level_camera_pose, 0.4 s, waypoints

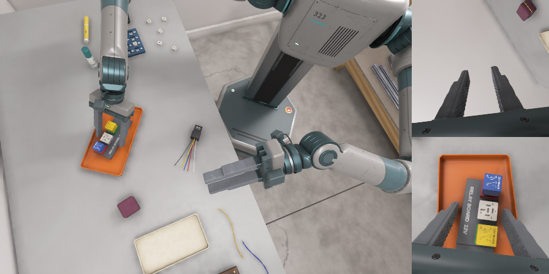R -251 828 260, -20 85 -49, -92 1 38, 78. L 69 559 73, -94 21 -27, 30 88 -36, 40. Camera 1701, 9 95 31, 100 -10 0
R437707315480585451408501538078 L517640268406521473530588464040

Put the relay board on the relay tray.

R440692320480585451407500537100 L517640268406520473529589464040
